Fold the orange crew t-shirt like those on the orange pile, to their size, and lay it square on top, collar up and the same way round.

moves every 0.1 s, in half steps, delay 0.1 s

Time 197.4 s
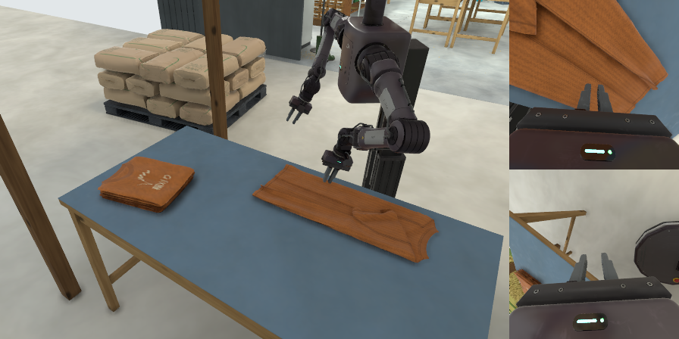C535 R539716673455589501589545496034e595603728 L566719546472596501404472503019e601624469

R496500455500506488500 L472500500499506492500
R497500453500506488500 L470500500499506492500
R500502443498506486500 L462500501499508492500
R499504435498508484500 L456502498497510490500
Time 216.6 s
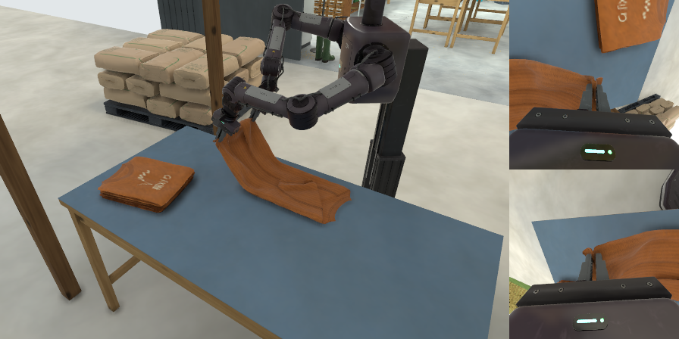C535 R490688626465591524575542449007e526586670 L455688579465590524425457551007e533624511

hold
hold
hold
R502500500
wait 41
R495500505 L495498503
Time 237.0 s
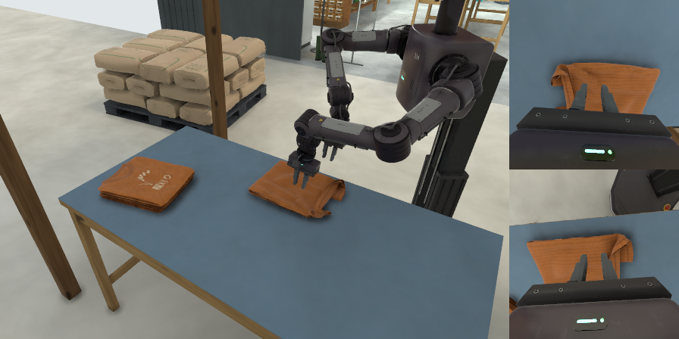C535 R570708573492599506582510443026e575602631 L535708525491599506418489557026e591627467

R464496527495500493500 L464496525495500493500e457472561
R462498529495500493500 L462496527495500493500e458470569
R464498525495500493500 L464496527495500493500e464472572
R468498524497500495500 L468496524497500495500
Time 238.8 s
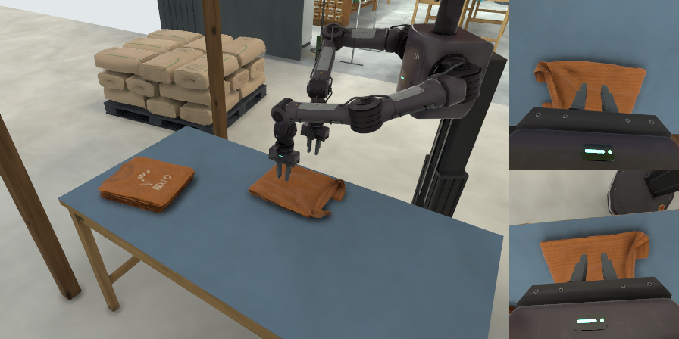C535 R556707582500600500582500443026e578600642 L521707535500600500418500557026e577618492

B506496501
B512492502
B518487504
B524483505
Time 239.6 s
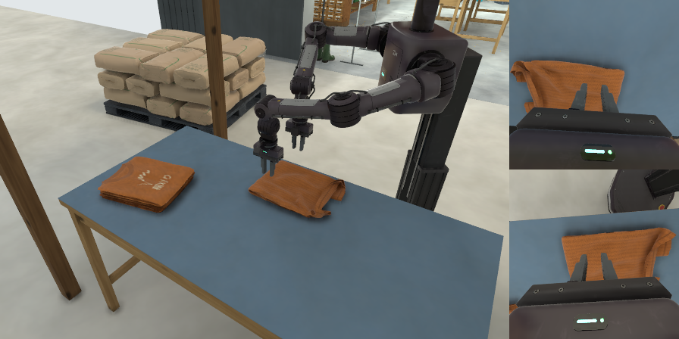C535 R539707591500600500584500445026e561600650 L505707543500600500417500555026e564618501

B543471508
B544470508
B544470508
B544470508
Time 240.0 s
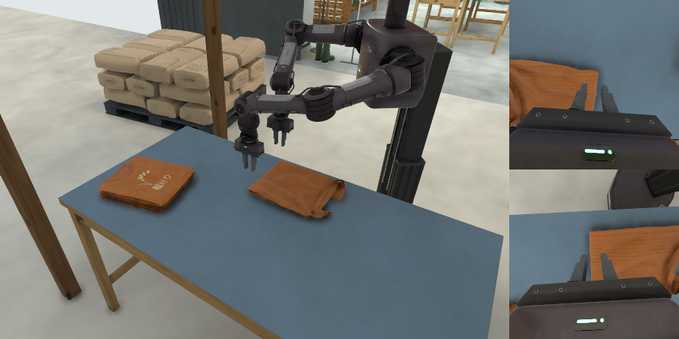C535 R518707601500600500585500447026e540600661 L486707553500600500415500553026e546618511

B542471508
B540472507
B537475506
B533478506
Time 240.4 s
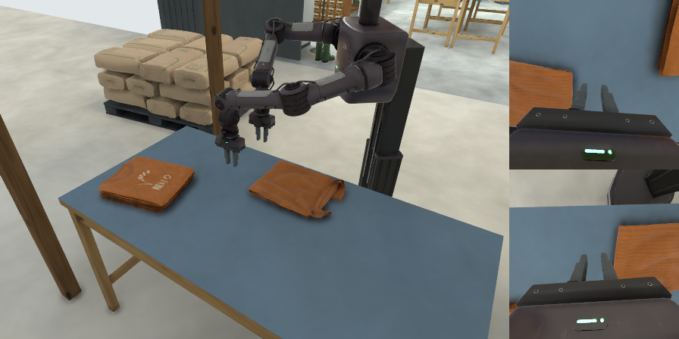C535 R499707611500600500586500449026e519600671 L467707561500600500414500551026e528618521

B528481506
B522484505
B517488503
B511492501
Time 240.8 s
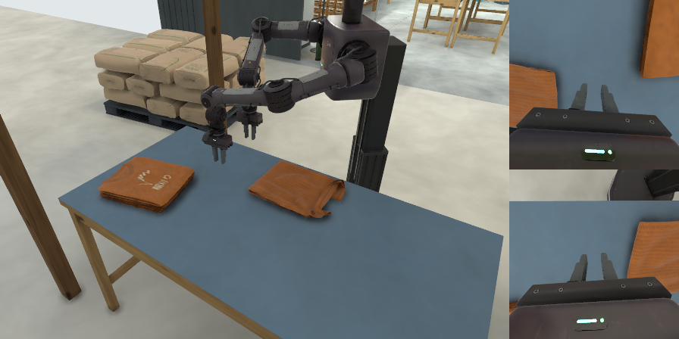C535 R486707616500600500587500451026e504600677 L456707566500600500413500550026e516618528

hold
hold
hold
hold
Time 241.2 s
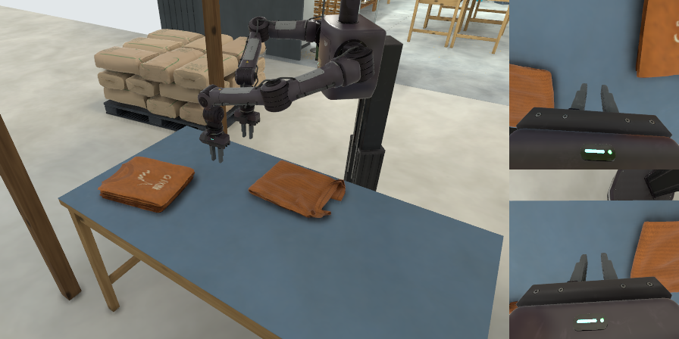C535 R485707617500600500587500451026e501600679 L454707567500600500413500550026e513618529

hold
hold
hold
hold
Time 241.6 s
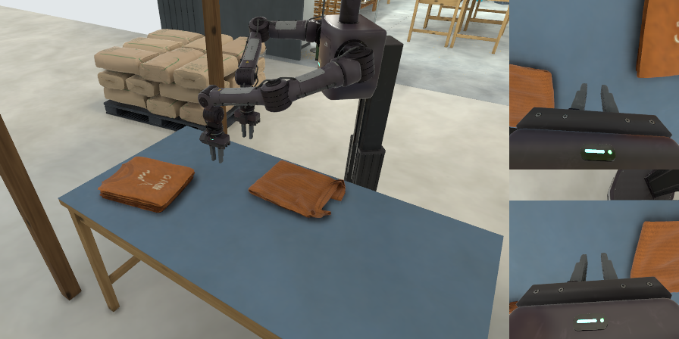C535 R485707617500600500587500451026e501600679 L454707567500600500413500550026e514618529

hold
hold
R511498498498500498521 L511498498498500498520
R522496495495502495500 L521496497495502495500e497490503
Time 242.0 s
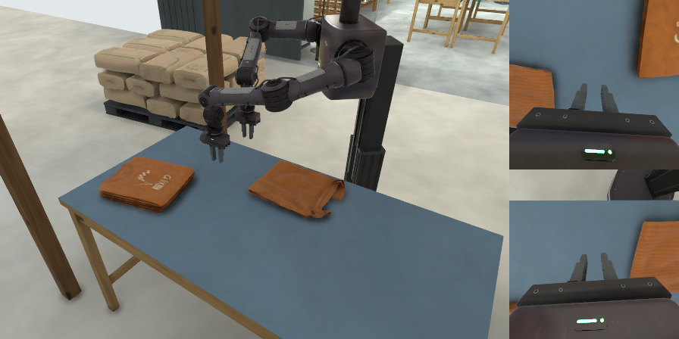C535 R485707617500600500587500451026e501600679 L454707567500600500413500550026e514618529

R533496489494502490500 L532494493494502490500e495480503
R542494485493502486500 L543492493493504486500e495480505
R551492483491504484500 L550492489489504483500e496480507
R557492482489504483500 L556492488487504483500e496480507
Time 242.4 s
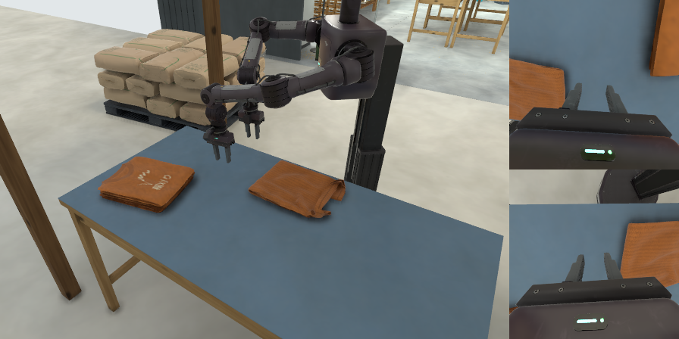C535 R492706614508600495586490449044e501601681 L462706566509600495415510552046e513614529

R562492481487504483500 L558490489487504483500e491472512
R562490481488504481500 L560490489490504481500e491466512
R560490479488506481500 L560490489488504481500e492464519
R558492478488506481500 L558492487488504481500e491466523
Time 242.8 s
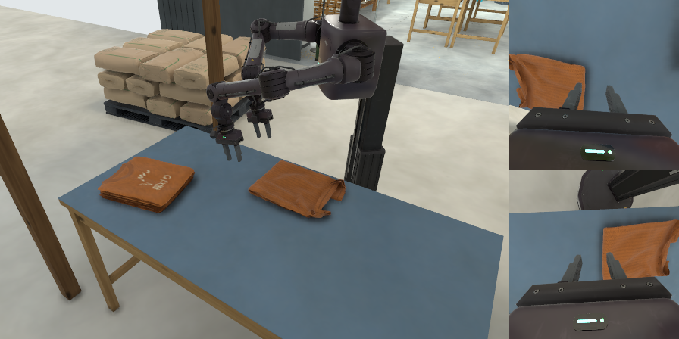C535 R506703610522597485581474448047e503603685 L474704563522597486419526552046e511608531

R553492483489504483500 L552492487489504483500e494472519
R546494486491502486500 L543492489491502486500e498478518
R536494488494502490500 L535494491492502488500e496486518
R525496491495502493500e503508505 L526496496495502493500e496490509
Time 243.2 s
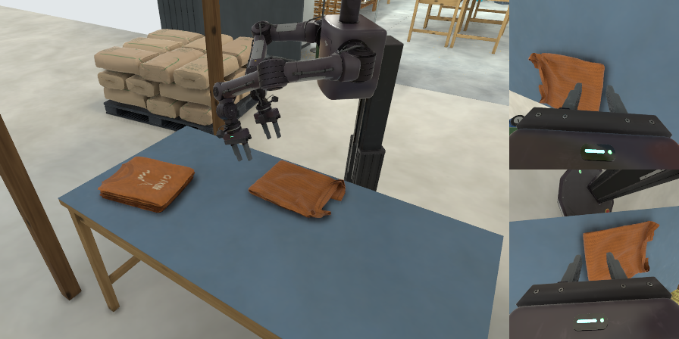C535 R516702606532592478576461448047e504607688 L485702560532592477424539552046e510601534

R513498497 L513496497
R504500499
hold
hold
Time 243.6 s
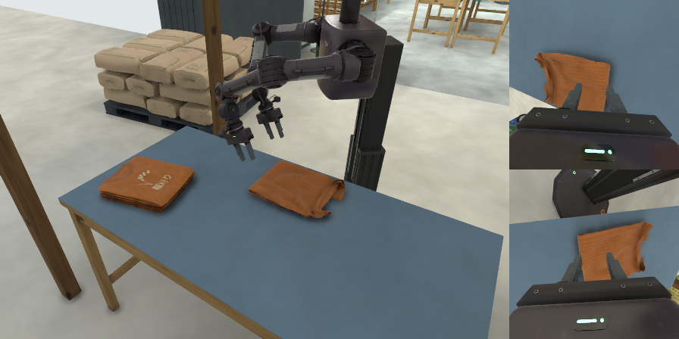C535 R519701605534591476575458448047e505608689 L487701560534591476425542552046e510600535

L502502500
R502510500e500508500 L502510500e499510506
R502524500e498524498 L502524500e499524506
R502540500e498538498 L502538500e499538506
R500546500e498542498 L502546500e498544508
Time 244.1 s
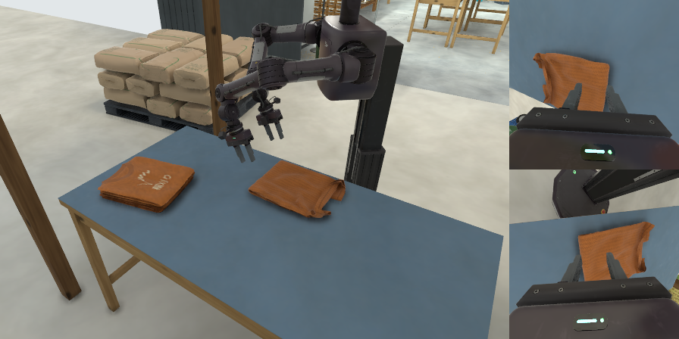C535 R519704606534591476575458448047e505610689 L487704560534591476425542552046e510602535

R500538498e498536498 L502538500500500500500e499538506
R504536499e500536500 L502536500e499538504
R504536501e500536500 L502534500e500538502
R502534500e500534500 L502534500e500536502
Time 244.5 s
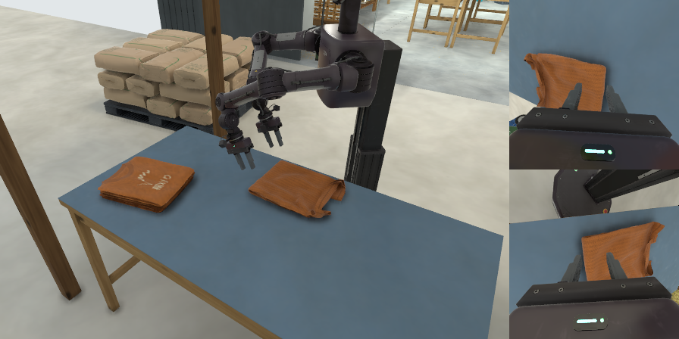C535 R518713605534591476575458448047e505619689 L487713560535591476425542551046e510611536

R502532500e500532500 L502532498e498532502
R502530500e498530500 L504530499e500530502
R502526500e500530502 L504526501e500532500
R502514500e500522502 L502516500e500524500
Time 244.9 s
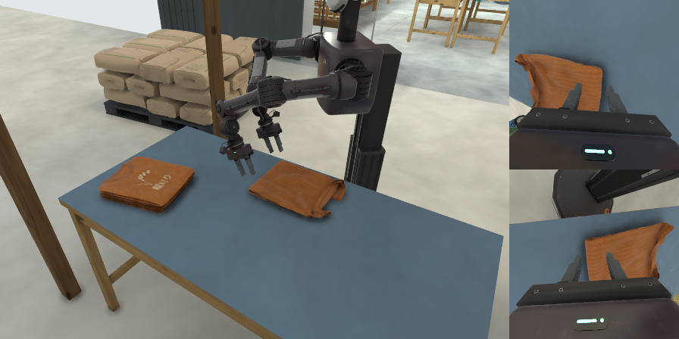C535 R518721606534591476575458448047e505626689 L487721560535591476425542552046e510619536

hold
hold
R502502500
hold
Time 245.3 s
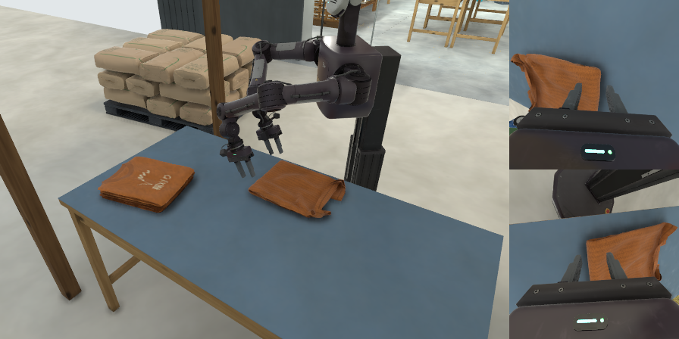C535 R519722606534591476575458448047e505629689 L487723560535591476425542552046e510621535

hold
R502504498 L502502498
R505508497 L505506497
R505512497 L507512495e497498503
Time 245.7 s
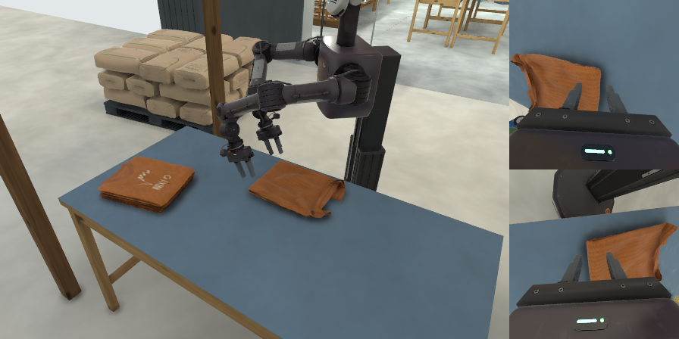C535 R519723605534591476575458448047e505629689 L487723560534591476425542552046e510621535

R505518495 L509518496e499496506
R508522494 L509522496e498496508
R510524492498500498500 L510524494e496498507
R508524492 L510524492e499502504
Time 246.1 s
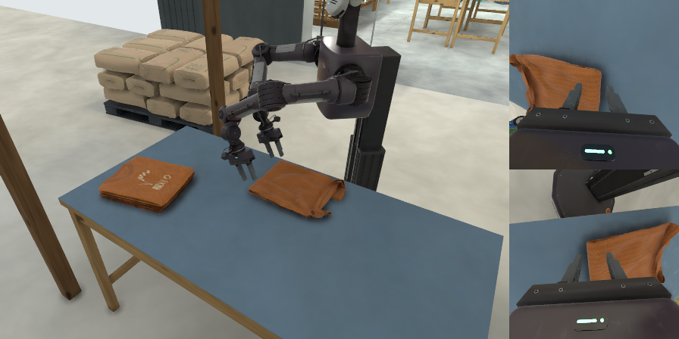C535 R520727604534591476575458448047e504632688 L488727559535591476425542551046e510621536

R508526492500500500500 L514526491
R510526492 L514526491
R510526492 L512526492500500500500
R512524492 L510522492
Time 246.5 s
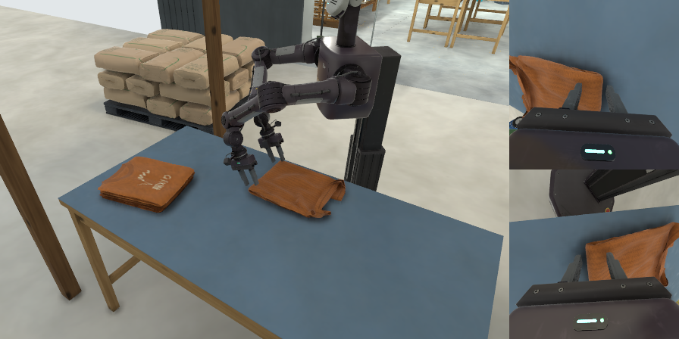C535 R521732602535590476574457448047e504636685 L491732557535591476425542552046e510622536

R512520494 L510520494
R509516496 L509516496
R509512496 L507512497
R505506497e497498493 L505506497
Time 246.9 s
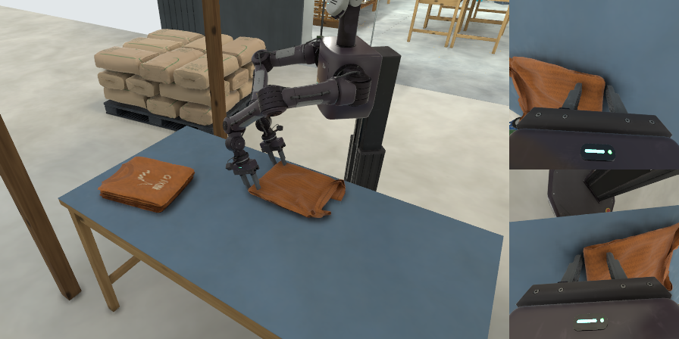C535 R523737601535590476574457448047e504639683 L493737555535591476426542552045e510625535

hold
L502502498
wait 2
R504504499500500500486 L502502498500500500486
hold
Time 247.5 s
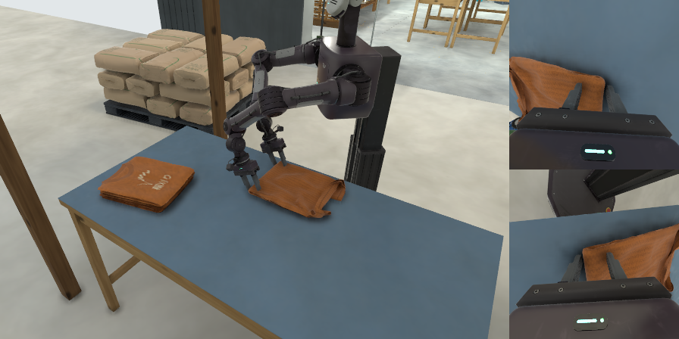C535 R523737601535591476574458448046e504638683 L493737555535591476425542552045e510625535

hold
hold
hold
R502502500
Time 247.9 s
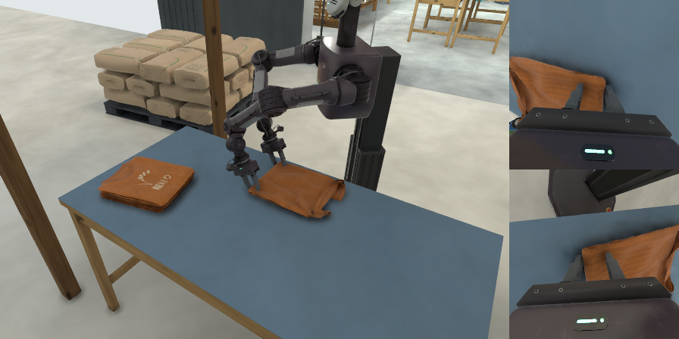C535 R524737601535591476574458448035e504638682 L493737555535591476425542552033e510625535

R502500500500500500497
hold
L502500500
R500500500
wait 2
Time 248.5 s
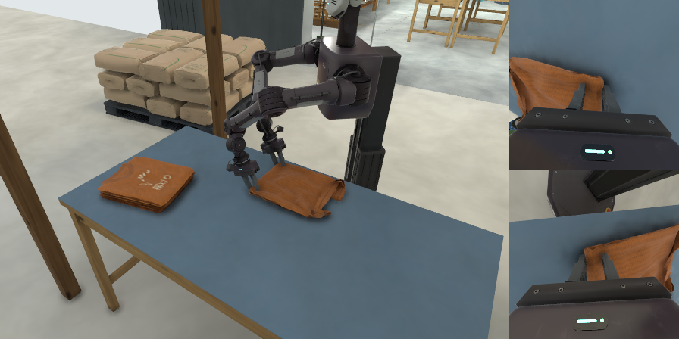C535 R524738601535591476574458448030e504639682 L493737555535591476426542552031e510625535

R502500500500500500503
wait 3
R502500500500500500497
hold
R502500500500500500509
hold
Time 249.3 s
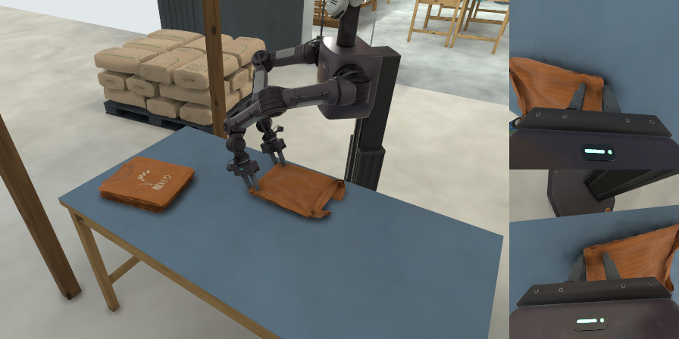C535 R524737601535590476574457448033e504638682 L493737555535591476426542552031e510625535

hold
R502504500500500500490 L502502500500500500490
L502504500500500500490
R502504500 L502504500500500500490
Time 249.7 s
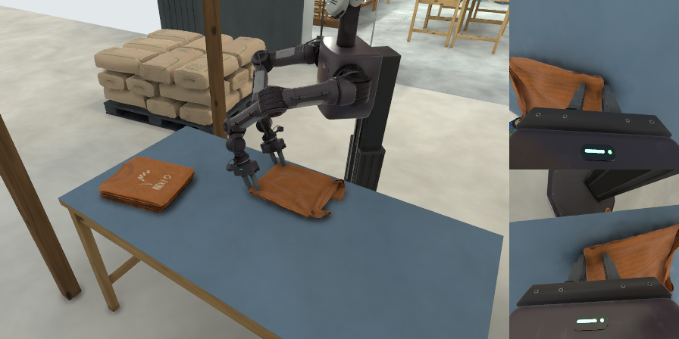C535 R524738601535590476574457448032e504639682 L493737555535591476426542552031e510626535

L502502500500500500490
R502502500500500500497 L502500500500500500496
hold
hold
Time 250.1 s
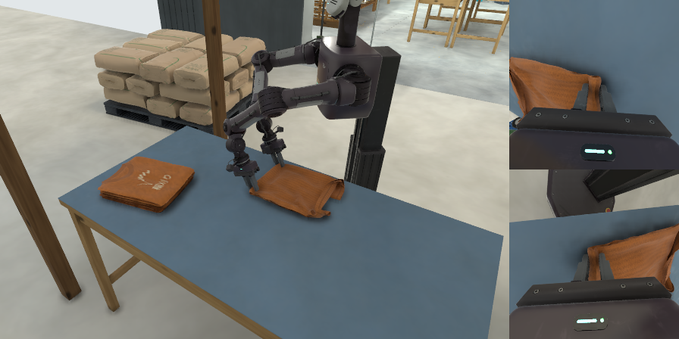C535 R524738601535590476574457448018e504639682 L493738555535591476426542552017e510626535

hold
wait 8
R502500500500500502491 L502500498500500500491
R502500500500500502491 L502500498500500500491
R502500500500500500491 L502500500500500500491
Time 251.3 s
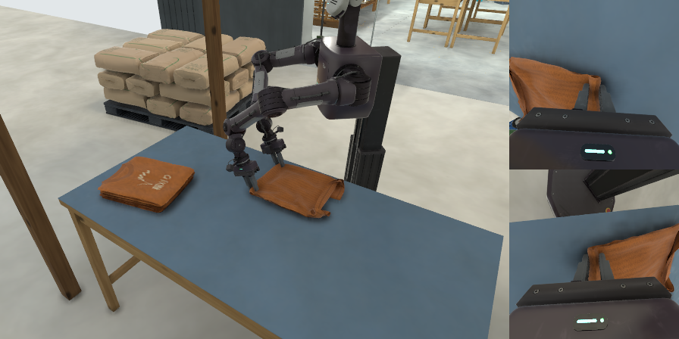C535 R524738601535590476574457448018e504639683 L493738555535591476426543552018e510626535

hold
R502502500500498500495
R502502500500500500495 L502502500500500500495
L502502498500500500495
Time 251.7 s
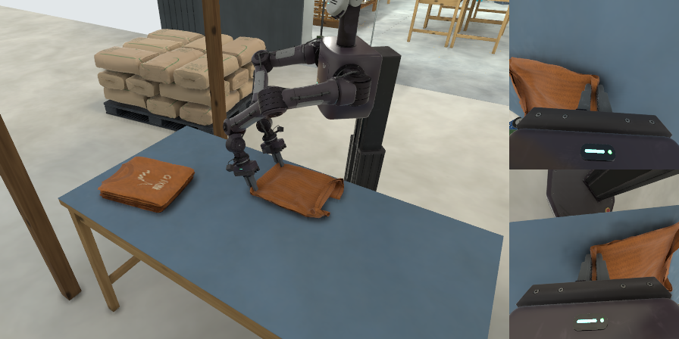C535 R524738601535590475574457449008e504639683 L493738555535590476426543552010e510626535

hold
L502504500
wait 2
R500496502502500502500 L500496500502500502500
R499488504503500505500 L500486502503500505500
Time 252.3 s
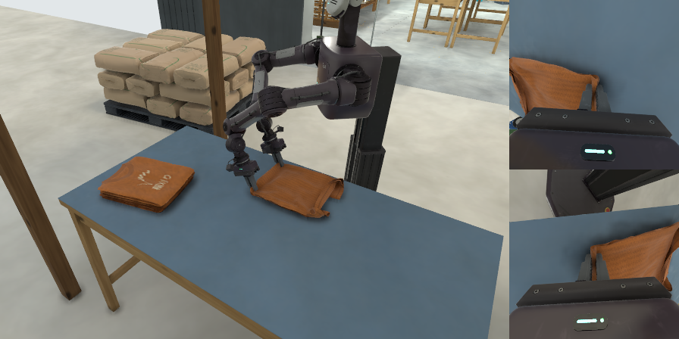C535 R524737601535590475574457448007e504639683 L493737555535590476426543551007e510626535

R497476503505498507500 L497476503505500507500
R497466503506500508500 L495466503506500510500
R495458505509500512500 L495458505509500512500
R492456506511500515500 L492454506511500517500
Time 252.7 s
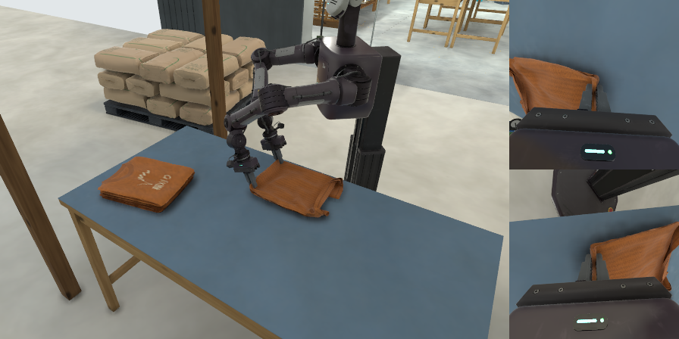C535 R523732601531592478576462447007e503635683 L492732556531593479424538553007e511621530

R492456506511500515500e491458488 L490454508512500519500
R490456508511500515500 L490454508514500518500
R490456510509500514500 L490454508514500518500
R490456508509500512500 L490456510513500517500e526466459
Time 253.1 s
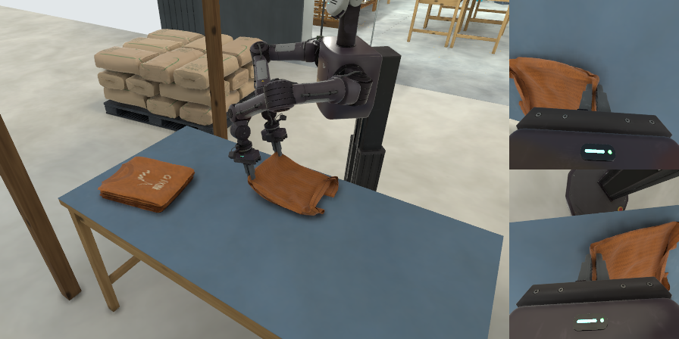C535 R521722603520597486579475445007e502627681 L490722557518598488420522555007e516613518

R488456509510500510500 L488456509512500519500
R488454509508498510500 L488456509512500519500
R487456511508498512500 L487456511513500517500
R487456511508500512500e500450490 L487454511513500517500
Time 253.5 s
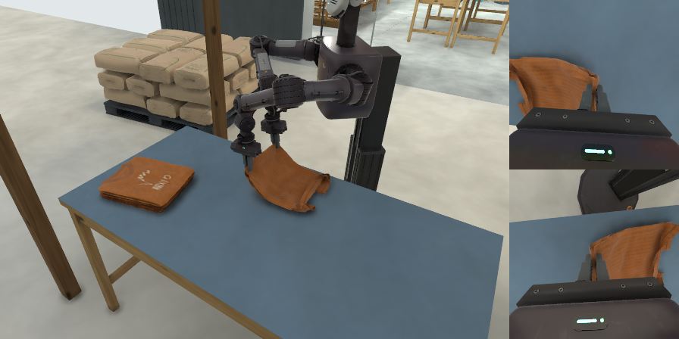C535 R517712605512599492581486444007e501619679 L487712559504600497418505557007e522607509

R487456511508500510500e503434488 L487454511512500519500
R485456511508500510500e507430489 L485456511512500519500
R485456513508500510500e511434488 L485456513513500517500
R485456513508500510500e510446490 L482454514514500518500
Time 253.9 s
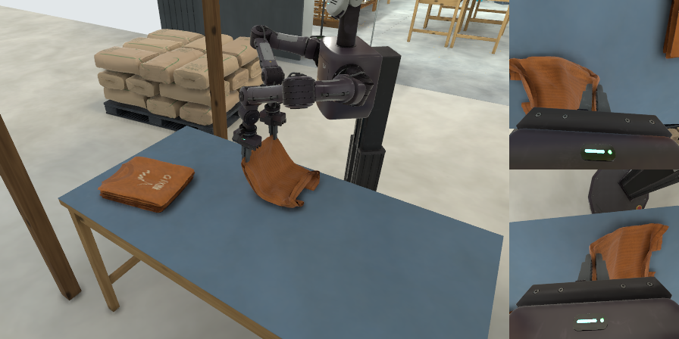C535 R514702607504600498582496443007e502607677 L484702562490599507418488556007e529603501

R483456513508500512500e514444493 L483456513514500520500
R482456514508500510500e518442492 L483456513512500519500
R482456516506500508500e520448501 L482456514513500517500
R480456516505500507500e522450503 L480456516511500517500
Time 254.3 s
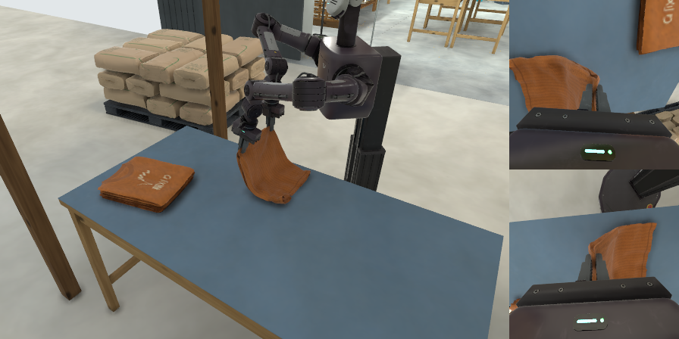C535 R510692610496600503582505443007e505594675 L479692564476596516421471554007e535602495

R478458517505500507500e526450504 L478456517511500517500
R478456517505500507500e525456506 L477454519511502517500
R478456517505500507500e527458506 L478456517511500517500
R478456517505500507500e532454505 L478456517513500517500
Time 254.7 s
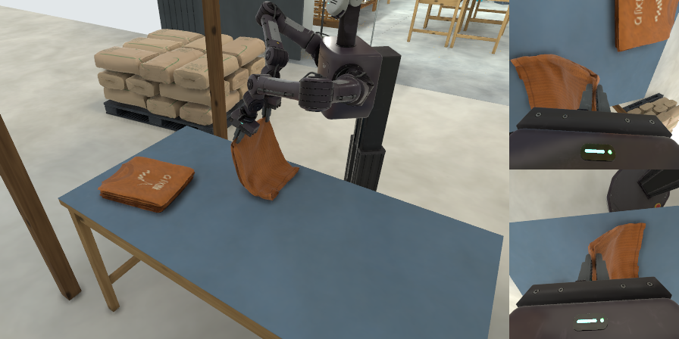C535 R505682614491599506582511444007e511583677 L474682568465590524426457552007e540601492

R477456519505500507500e529462507 L477456519513500517500
R475456521506500508500e524470510 L475454519511500517500
R473456521505500505500e529468507 L473456521511500515500
R473458521505500505500e536462504 L473456521511500515500
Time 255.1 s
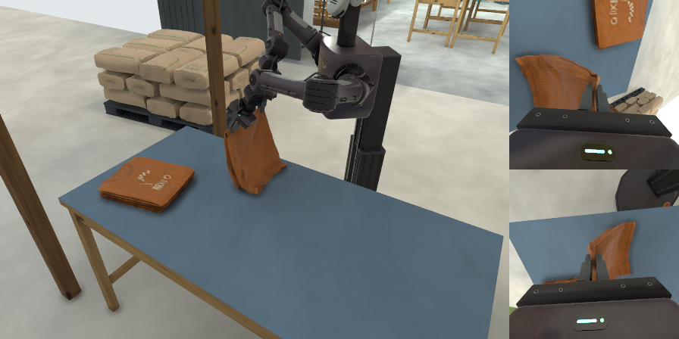C535 R499672618485598510581518444007e517575679 L468672572454583532432444547007e542600490

R475458521505500507500e532468503 L475456521511500517500
R475458519505500507500e525476506 L475456519513500517500
R473458521505500507500e528472502 L475458519511500517500
R473458521505500505500e535468498 L475460521509500514500
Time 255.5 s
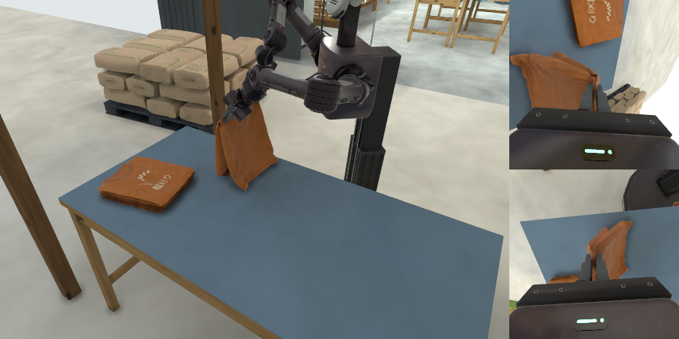C535 R493662622481597513580523445007e524568680 L462662577445574539439432542007e544601489

R475458521505500505500e531474499 L474458523509500512500
R475460521503500505500e522484503 L473458521509500512500
R473460521503500505500e518488504 L473458521507500514500
R472460522505502507500e516488502 L473460521507500514500
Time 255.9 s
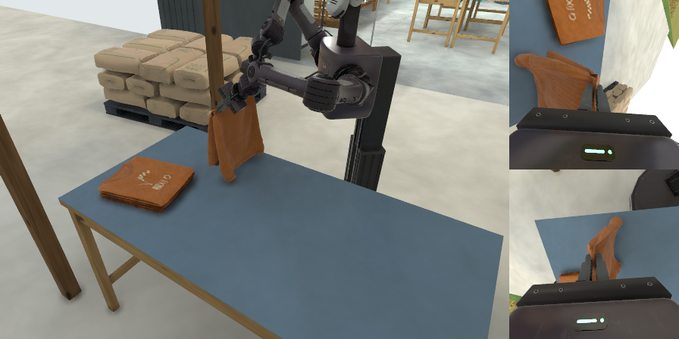C535 R486653626478596515579527446007e531562681 L456653581438565543446424537007e543600490

R472460522e516488502 L473460521509500512500
R473462521503500505500 L474460523509500512500
R475466519503500505500 L475464519508500512500
R478470516503500505500 L478470516506500510500
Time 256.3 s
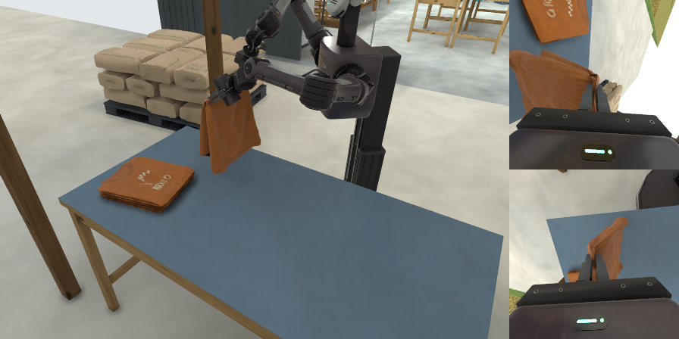C535 R480644631475595518578531446007e534560681 L449644586432556547454417532006e540599492

R485476513503500505500 L485478513505500507500
R492484510 L492484510505500505500
R497492505 L497492505
R500498502
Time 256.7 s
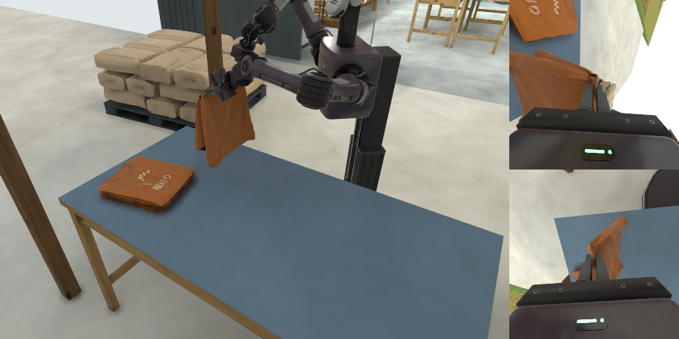C535 R476639634472594519577534446007e536559681 L445639589429551549458414529006e539599494

L502498500500500502500
hold
hold
hold
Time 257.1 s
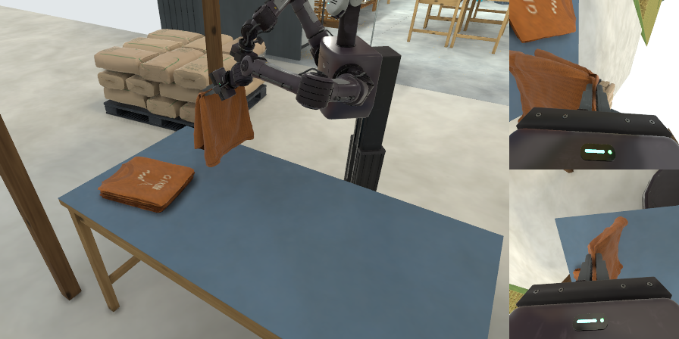C535 R475639634472594519577534446007e536559681 L445638589429550549459414529006e538599494

hold
hold
hold
hold
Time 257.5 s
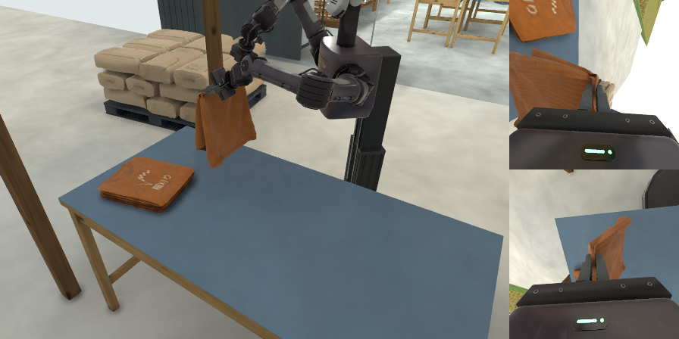C535 R475639634472594519577534446007e536559681 L445638589429550549459414529006e538599494

hold
hold
hold
hold
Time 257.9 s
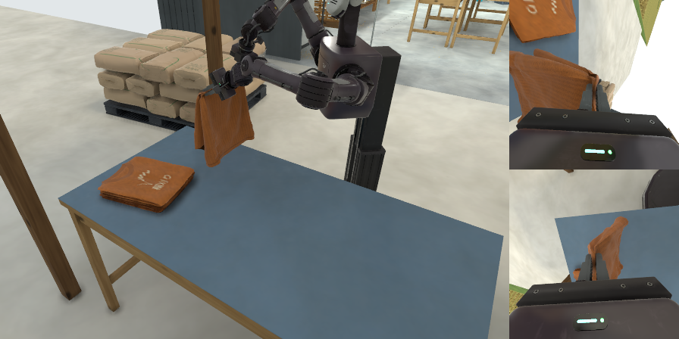C535 R475639634472594519577534446007e536559681 L445638589429550549459414529006e538599494

hold
hold
hold
hold
